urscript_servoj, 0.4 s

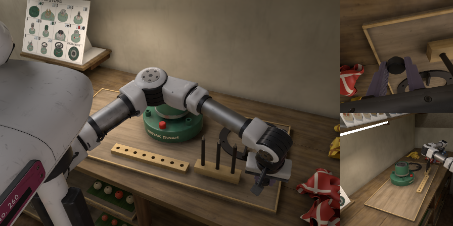R joints 30 102 98 91 96 91 66, 463 -542 84, 34 -3 -94, 11 99 1, 28. Torso joints 560. Base. Camera -163 -446 779, 77 22 -60, 23 -97 -5
servoj([0.5164, 1.7878, 1.7025, 1.5863, 1.6754, 1.5849, 1.1558])
rq_move(189)
set_torso([0.560])
set_base([0.000, 0.000, 0.0000])

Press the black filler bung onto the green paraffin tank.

servoj([0.4517, 1.8246, 1.6751, 1.4870, 1.6052, 1.6827, 1.0434])
rq_move(255)
set_base([0.000, 0.000, 0.0001])
